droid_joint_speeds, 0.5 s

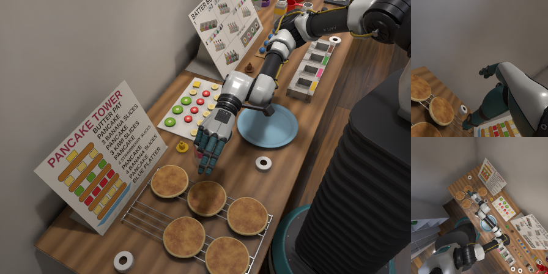R joints -20 57 124 40 -13 0, 466 -298 1081, 64 17 -75, 61 47 64, 96, tips 15 -12 123, 23 106 124, 6 106 125, -10 40 66, -22 39 60. Torso joints 455. Base. Camera 752 72 1760, -38 -50 -77, -77 64 -4

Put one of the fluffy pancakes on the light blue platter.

[-0.04, 0.00, 0.00, 0.14, -0.11, 0.17, 0.00, 0.000, 0.000, 0.000, 0.000, 0.000, 0.000, 0.000, 0.000, 0.000, 0.000, 0.000, 0.000, 0.000, 0.000, 0.000, 0.000, 0.000, 0.000, 0.000]
